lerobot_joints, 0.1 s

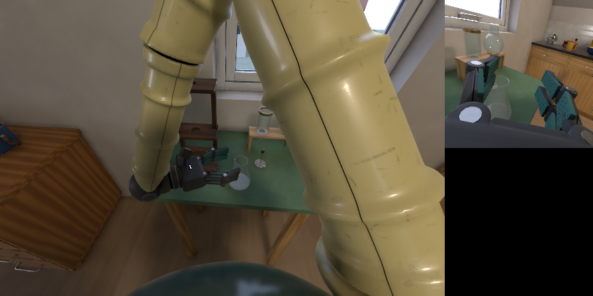R joints 142 -14 44 128 -63 -107 2, 476 -91 975, 22 -97 -8, -97 -21 -12, 72. Torso joints 505. Camera 132 -14 1360, 73 -12 -67, -17 -99 0
{"j1.pos": 141.9, "j2.pos": -13.8, "j3.pos": 43.9, "j4.pos": 128.2, "j5.pos": -62.8, "j6.pos": -107.4, "j7.pos": 1.8, "grip.pos": 64, "t1.pos": 504.9}

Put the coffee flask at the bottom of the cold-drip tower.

{"j1.pos": 137.8, "j2.pos": -15.2, "j3.pos": 42.6, "j4.pos": 130.2, "j5.pos": -72.6, "j6.pos": -105.5, "j7.pos": 0.2, "grip.pos": 64, "t1.pos": 504.9}
